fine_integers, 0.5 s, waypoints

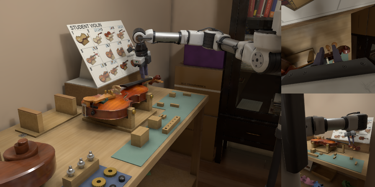R 815 -218 105, -4 -27 -96, -14 -95 27, 26. Base. Camera 362 1058 464, 33 -89 -33, -94 -35 0
81491,-21800,10495,28612,-2074,-272,2616,0,0,0

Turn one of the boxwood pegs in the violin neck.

81729,-20767,9775,24258,-1747,-755,2616,-2,-47,0
